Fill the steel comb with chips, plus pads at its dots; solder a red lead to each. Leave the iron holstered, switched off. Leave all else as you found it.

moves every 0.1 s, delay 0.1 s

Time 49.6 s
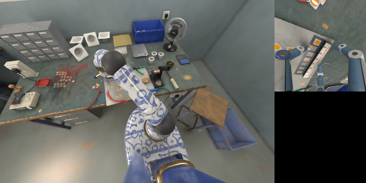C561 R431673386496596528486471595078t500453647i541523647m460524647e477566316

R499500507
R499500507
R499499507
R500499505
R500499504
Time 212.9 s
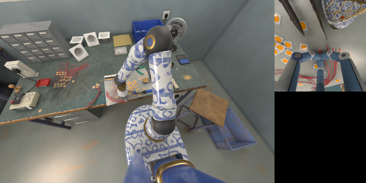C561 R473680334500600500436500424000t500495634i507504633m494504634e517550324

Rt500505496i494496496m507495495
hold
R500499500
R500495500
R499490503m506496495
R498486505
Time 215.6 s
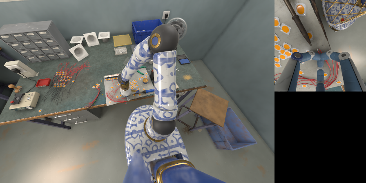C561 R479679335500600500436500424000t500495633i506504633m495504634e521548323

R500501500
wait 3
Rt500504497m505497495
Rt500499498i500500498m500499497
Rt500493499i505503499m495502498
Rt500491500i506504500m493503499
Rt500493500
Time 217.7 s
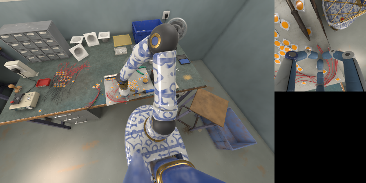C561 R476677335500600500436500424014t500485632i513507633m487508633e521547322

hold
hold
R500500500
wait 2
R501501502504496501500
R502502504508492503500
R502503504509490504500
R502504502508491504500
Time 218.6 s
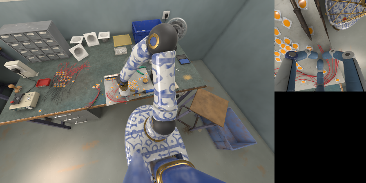C561 R476677335499600503438502421014t500485632i513507633m487508633e519546320

R501504501505494503500
R501504500
R501502500501500500500
R500501500
hold
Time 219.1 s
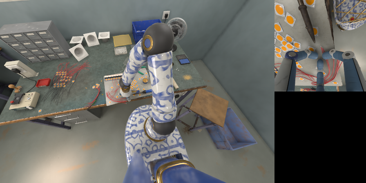C561 R477679337493599512447507415014t500485632i512507632m487508633e515544317

hold
R501500497
R502500494
R502500493i501500501
R501500494
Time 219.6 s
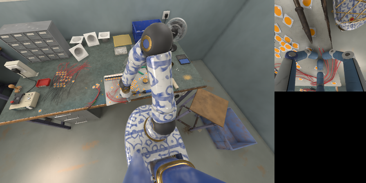C561 R477679335494599513447507416014t500485632i512507632m487508633e514544316

R501500496
Ri501501501
R500497500
R499495501499502499500i502501501
R495496504493513497500i501501500e515509518
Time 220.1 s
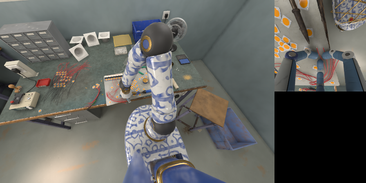C561 R477679334494599513447507416014t500485632i513507633m487508633e514543315

R491499506487522495500
R492500505489517497500i499500500
R496500501495507499500
hold
hold
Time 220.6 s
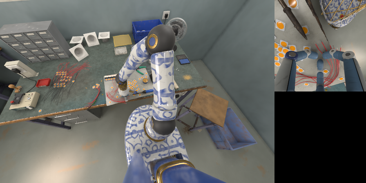C561 R475678335500600500429500429015t500485632i513508633m487508633e519548323

hold
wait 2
R506500502500498500500
R511501503500496500500
R510502503
R504504501
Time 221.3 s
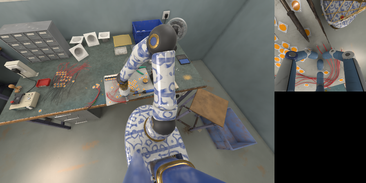C561 R477678336500600500431500427015t500485632i513508633m487508633e521548323

R501505500
R501505500
R501503500
R500502500
hold
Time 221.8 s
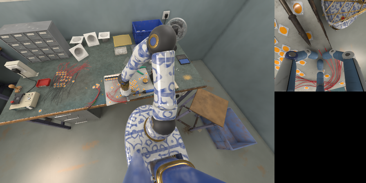C561 R478680336500600500432500427014t500485632i512508632m487507632e520549324

Ri501500500
Rt500502500i498498500m502499500
Rt500504500i496497500m504498500
Rt500504501
Rt500504501i496498501m504498501
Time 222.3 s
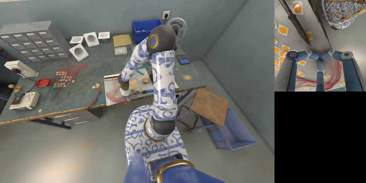C561 R478680336500600500432500427008t500488632i510506632m489506632e520549324

Rt500504501i497498501m504498501
Rt500504501i496498501
Rt500504500i496498500m504498500
Rt500505500i496497500m504497500
Rt500505500i495497500m505497500
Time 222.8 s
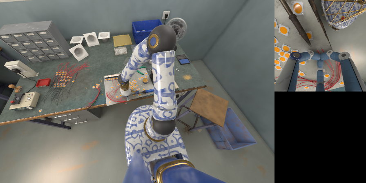C561 R478680336500600500432500427000t500492633i507504633m493504633e520549324

Rt500506499
Rt500507498i494496498m506496498
Rt500503497i497498497m503498497
Rt500506496i493496495m507496495
Rt500507495i492495494m508495494
R500503500
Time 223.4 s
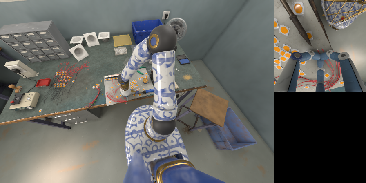C561 R478680336500600500432500427000t500493634i506504634m493504634e520549324

R500500500
R500495500
R499489502t500506496
R499486505
R499491504
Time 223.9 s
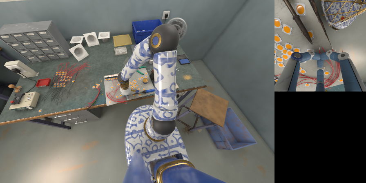C561 R478677337500600500432500427000t500494634i506504634m494504635e522548323

R499497502
hold
R500500500
R502499500
R508492502
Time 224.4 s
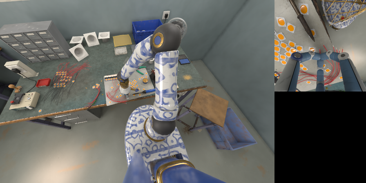C561 R478675337500600500432500427000t500494634i506504634m494504635e523547322

R516486505
R529482508
R538482510500499500500
R538480513
R530477516500497499500
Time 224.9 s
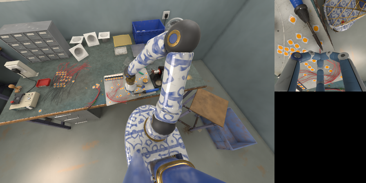C561 R491668341500600500432500426000t500494634i506504634m494504635e533542316

R512472522500491499500
R494469528500484500500
R482472532500475500500
R476477532500468499500
R470484525500463499500
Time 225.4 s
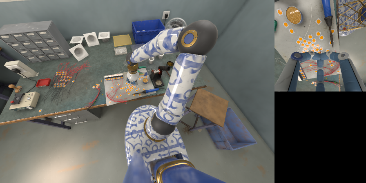C561 R492653354500600500455500411000t500494634i506504634m494504635e542541313

R464490517500460500500
R458493508501459501500
R453495503501461501500
R451495499501464500500
R451496497500466500500
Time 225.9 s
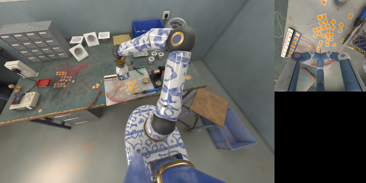C561 R471649360500600500524500403000t500494634i506504634m494504635e538551326

R451497496500469500500
R452498497501472501500
R452498501501475501500
R454500506500479501500e466526515
R464513514500488500500
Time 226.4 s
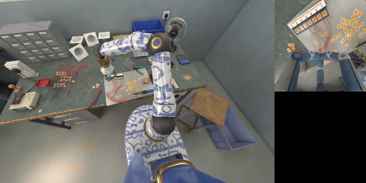C561 R446647360500600500569500428000t500494634i506504634m494504635e522561336

R475527520
R484537519501499501500
R488543516
R492545516
R494544517
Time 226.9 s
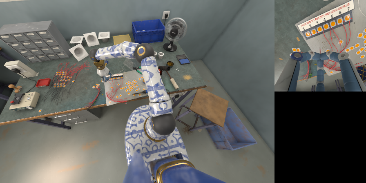C561 R434663368500600499575499433000t500494634i506504634m494504635e508576342

R498537515
R500528512
R501515507
hold
hold
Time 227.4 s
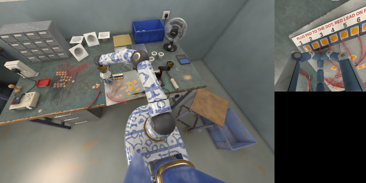C561 R433678374500600500574500433000t500494634i506504634m494504635e504587345

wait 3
R500500500
hold
hold
R499501500
R498501500
R498502499
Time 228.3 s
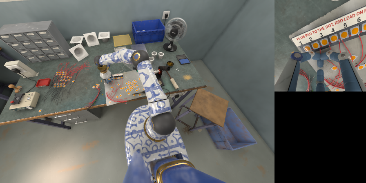C561 R433678374500600500574500433000t500494634i506504634m494504635e504587345

R499503499
R500503500
R500502500
R500501500
hold
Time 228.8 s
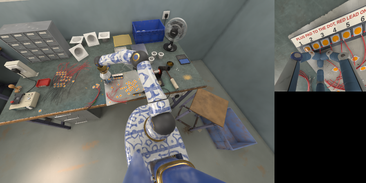C561 R433679374500600500574500433000t500494634i506504634m494504635e503588345

hold
hold
Rt500502497i496497496m504497496
Rt500496498i503501498m498501497
Rt500492499i507504499m494503498
Rt500492499i507504499m493504499
Rt500495500i505503500m495503500
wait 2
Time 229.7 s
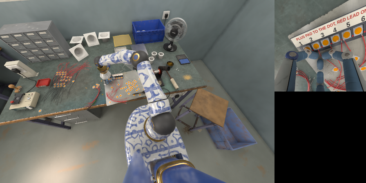C561 R433679374500600500574500433012t500486633i512507632m488507632e503588345

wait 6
R500496500e502501501
R501490499
R507484493
R515480485500501500500
R526483474500505500500
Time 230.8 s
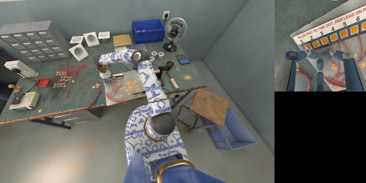C561 R434676373500600500574500433015t500485633i513507633m487507632e505586345

R536490464499510500500
R541497459499520499500
R541501459499530499500e527466486
R537502463499537500500
R532502468499539500500
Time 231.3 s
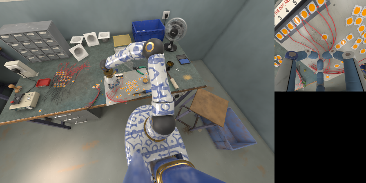C561 R449672358500600501559501419015t500485633i513507633m487507632e519568340

R527503473498540500500
R523503477498540500500
R520504480499540500500
R518505482499540499500
R516506484499540499500
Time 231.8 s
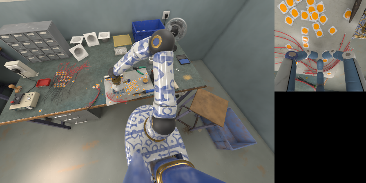C561 R465673342499600501485501401015t500485633i513507633m487507632e522555330

R515507486499539500500
R512506489500532500500
R508505492500524500500
R504503496499514500500
R501501498
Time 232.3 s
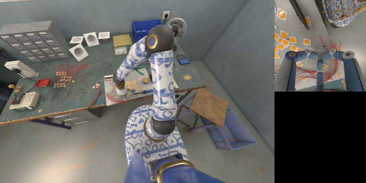C561 R471677336500600501431500427015t500485633i513507633m487507632e518549323

hold
hold
hold
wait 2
R507500498500498499500
R513501497500496499500
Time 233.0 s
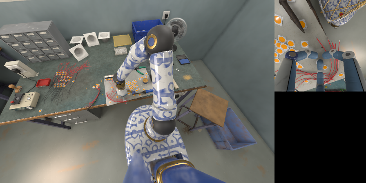C561 R472677335500600500428500431015t500485633i513507633m487507632e518549323

R516502497501495500500
R514504497500495500500
R509505498500497500500
R504506499
R501506500
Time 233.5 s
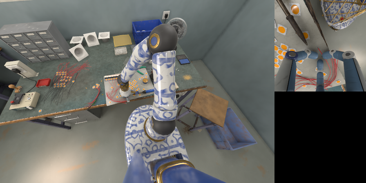C561 R478679334500600500433500426015t500485633i513507633m487507632e520548323

R500505500
R500503500
hold
hold
Rt500505501i496498501m504498501
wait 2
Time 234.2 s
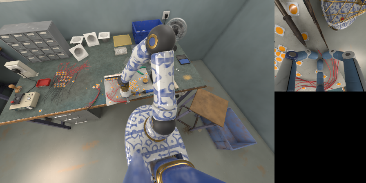C561 R478680334500600500433500426012t500486632i512507632m487507632e519548323

Rt500504500i496498500m504498500
Rt500504500i496498500m504498500
Rt500504500i496498500m504498500
Rt500504500i496498500m504498500
Rt500505500i496497500m504497500
